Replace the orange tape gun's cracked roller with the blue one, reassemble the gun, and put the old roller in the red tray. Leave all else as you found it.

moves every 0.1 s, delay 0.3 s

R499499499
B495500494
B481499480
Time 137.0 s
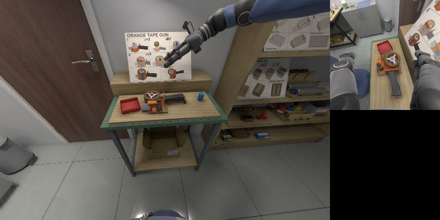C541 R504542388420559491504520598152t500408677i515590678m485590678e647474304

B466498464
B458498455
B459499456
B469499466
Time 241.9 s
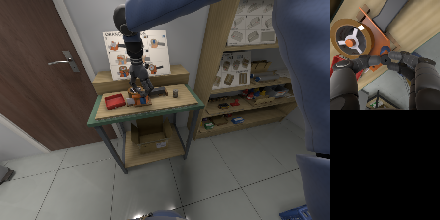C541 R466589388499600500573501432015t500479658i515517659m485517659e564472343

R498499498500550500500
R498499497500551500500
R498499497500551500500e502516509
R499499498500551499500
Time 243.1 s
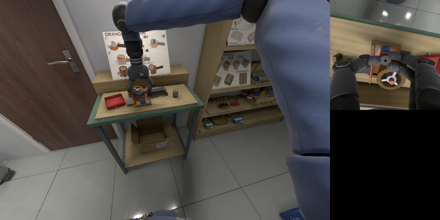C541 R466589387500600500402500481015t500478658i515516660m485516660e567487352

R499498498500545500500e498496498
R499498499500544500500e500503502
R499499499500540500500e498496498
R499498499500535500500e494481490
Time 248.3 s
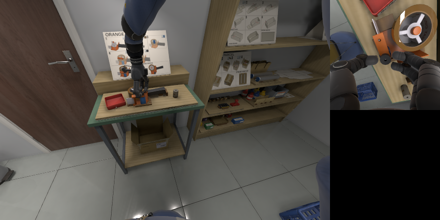C541 R466589388500600499516501599028t500474658i515525660m485525660e530442309

Ri500496500m500496500
Ri500496500m500496500
Ri500496500m500496500
Ri500496500m500496500
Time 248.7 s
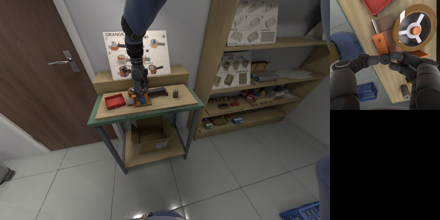C541 R466589388500600499516501599022t500475658i515520660m485520660e531442310

Ri500501500m500496500
Rt500502500i500499500m500501500
Rt500504499i500498499m500499499
Rt500507498i500496498m500497498
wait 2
R499499500t500505498i500495498m500495498e503504505
R500499501e507505509
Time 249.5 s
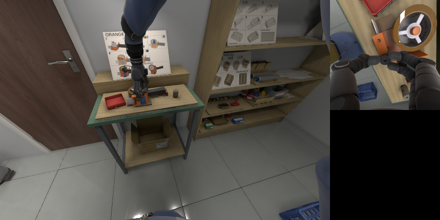C541 R466589388500600499516501599017t500477658i515517660m485517660e531442310

R500499501500506500500e516508516
R500499500500516500500t500506497i500495498m500495498e526513524
R499499500500529500500e531518529
R500499500500541499500t500507497i500494498m500494498
R500499499500548499500
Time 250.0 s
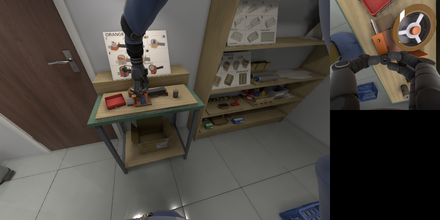C541 R466589388500600499522501598017t500477658i515517660m485516660e538445315

R498499498500552499500m500494497
R498500498500554500500i500494497
R499500499500554500500
R500500499500553500500
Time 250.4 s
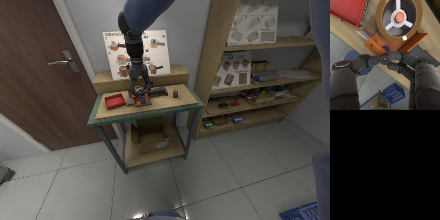C541 R466588388500600500575500567017t500477658i515517660m485516660e548451324

R499500499500552500500
R499499499500552500500e510518516
R499500499499553500500
R498500499499553500500
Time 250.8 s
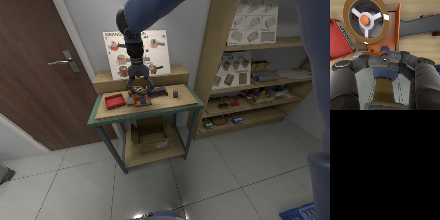C541 R466589388499600500600501493016t500477658i515516660m485516660e556458332

R499500499500553499500e508518516
R499500499500552499500
R499500499500550500500
R499500499500547500500e506517512
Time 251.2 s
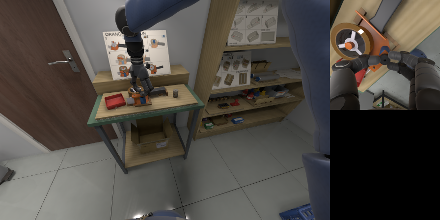C541 R466588388499600500566500425017t500477658i515516660m485516660e560465338

R499500499500544500500e500508506
R499500499500545499500
R499500499500548499500e503514509
R499500499500550500500
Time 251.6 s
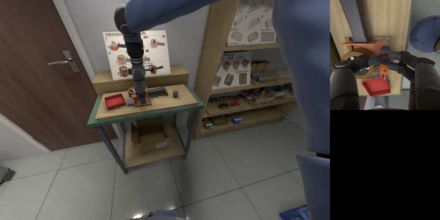C541 R466589388500600500499500400017t500477658i515516660m485516660e563471343

R499500499500550500500
R499500499500550500500e503517511
R499500499500551499500
R499500499500551499500
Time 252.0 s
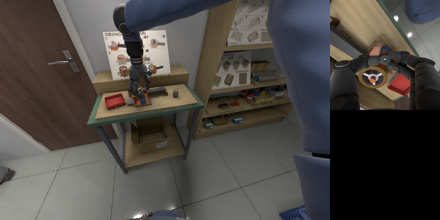C541 R466589388500600500434500425017t500477658i515517660m485516660e565478347

R499500499500550500500e503516509
R499500499500550500500
R499500499500550499500
R499500499500550499500e500515508
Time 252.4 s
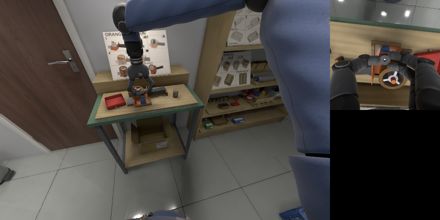C541 R466589388500600500400500490016t500477658i515516660m485516660e567484351

R499500499500548500500e500506503
R499500499500542500500e497489494
R499500499500531499500e493480490
R499499499500516499500
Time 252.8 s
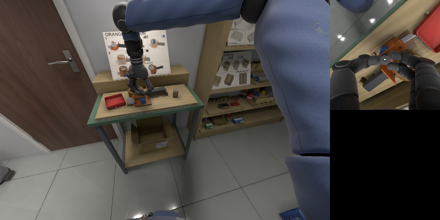C541 R466589388500600500420500560016t500477658i515516660m485516660e568489353

hold
R500500499
hold
Rt500504498i500496498m500496498e499498499
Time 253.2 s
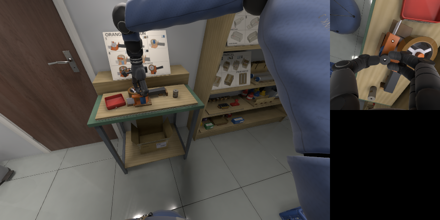C541 R466589388500600500448500585017t500477658i515516660m485516660e566484350

Rt500501500i500499500m500499500e497494496
R499500499500496500500t500499500i500501500m500501500e495489493
R499499499500489500500t500497500i500503500m500503500e495486492
R499499499500478500500t500496500i500504500m500504500
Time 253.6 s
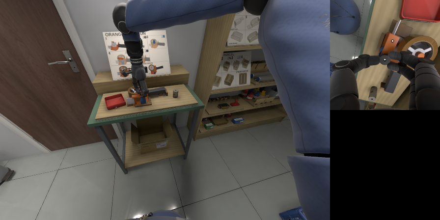C541 R466589388500600500448500585017t500477658i515517660m485516660e566482349

R499499499500464500500t500494500i500509500m500509500e495488493
R499499499500454500500t500496500
R499498499500453500500t500499500e493486490
R499498499500456500500e496492494
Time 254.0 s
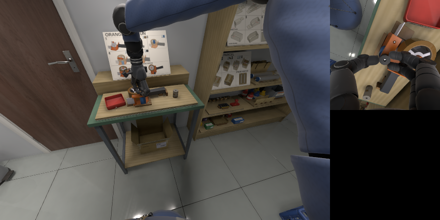C541 R466589388500600500429500571023t500474658i515520660m485519660e564476346

R499499499500456500500
R499499500500453500500
R499499499500451500500e492486490
R499498498500449500500
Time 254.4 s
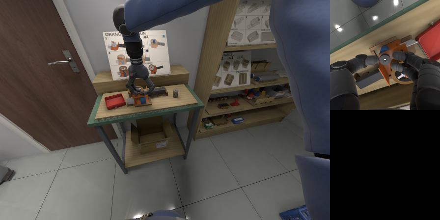C541 R466589388500600500401500510032t500471658i515527660m485526660e562471342

R499498499501448500500e491484487
R499499500500448501500
R499499499500448500500e489484486
R499499499500447500500
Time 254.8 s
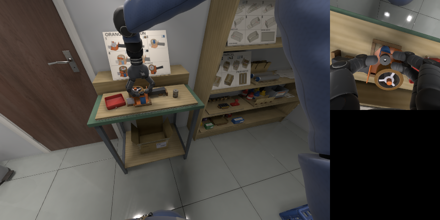C541 R466589388501600500420500440032t500472658i515527660m485526660e558464337

R499498499500447500500e486484485
R500499499500448500500
R500499499501448501500e486486485
R499499499500447501500
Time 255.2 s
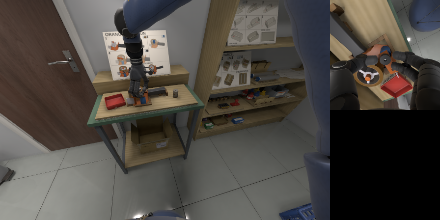C541 R466589388500600500485500401032t500472658i515527660m485526660e553457330

R499498499500446500500
R499498500500446500500e482488484
R499498499500445501500
R499499499500445501500
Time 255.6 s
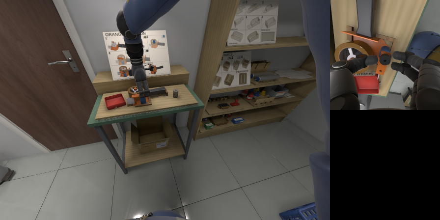C541 R466589388500600500560500420032t500472658i515527660m485526660e546450323

R499499499501445500500e478490483
R499499499501445500500
R499498499500445500500e476493484
R499498500500445500500
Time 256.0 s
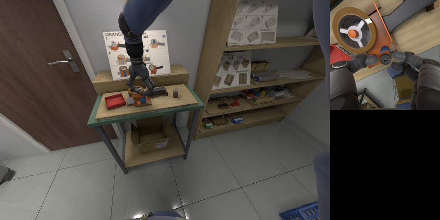C541 R466589388500600499599500488032t500472658i515527660m485526660e538445315

R499499500500448501500
R499499499500450501500
R500499499500454500500e495501499
R500499499500461500500e509504509
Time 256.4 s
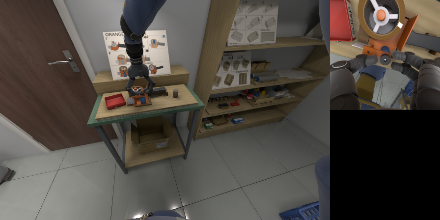C541 R466589388500600500576500565032t500472658i515527660m485526660e528442308

R500499499500472500500e514505513
R500499499500486500500
hold
R499499499
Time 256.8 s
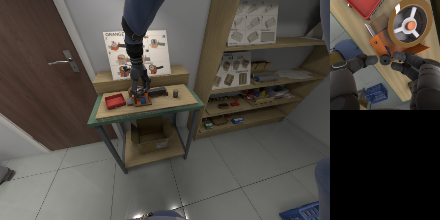C541 R466589388500600500524500597032t500472658i515527660m485526660e529442309

hold
Rt500507500i500495500m500495500
Re505503506
R500499499t500506500i500495500m500495500
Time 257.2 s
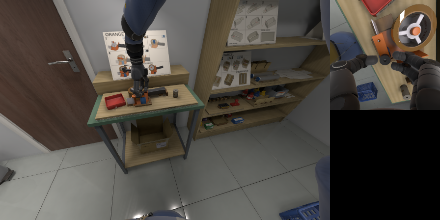C541 R466589388500600500516500599032t500472658i515527660m485526660e530442309

Rt500499500i500495500m500495500
Ri500495500m500495500
Ri500495500m500495500
Rt500499500i500495500m500495500
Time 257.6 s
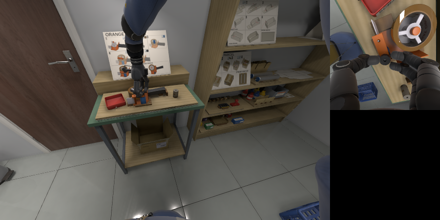C541 R466589388500600499517501599022t500477659i515522660m485521660e531442310

Ri500495500m500495500
Ri500495500m500499500
Rt500503499i500499499m500499499
Rt500506498i500498498m500498498
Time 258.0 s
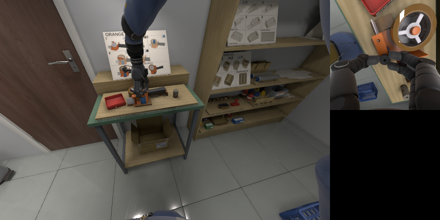C541 R466589388500600500517500599018t500474659i515515660m485515660e531442310

Rt500508497i500496497m500495498
Rt500506498i500497498m500496498
Rt500506498i500495498m500494498
R499499499500503500500e508505509
R499499499500511500500e521510519
R500499500500525500500e527513525
R500499500500541500500
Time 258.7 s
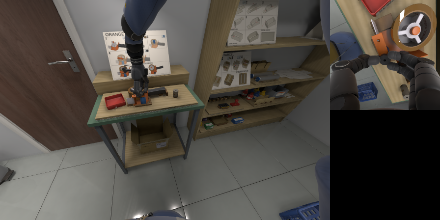C541 R466589388500600500518500598016t500477659i515516660m485516660e532443311

R500499499500551500500t500507497i500494497m500493497
R500500499500555500500t500508496m500493496
R499500499500555499500
R499500499499554499500
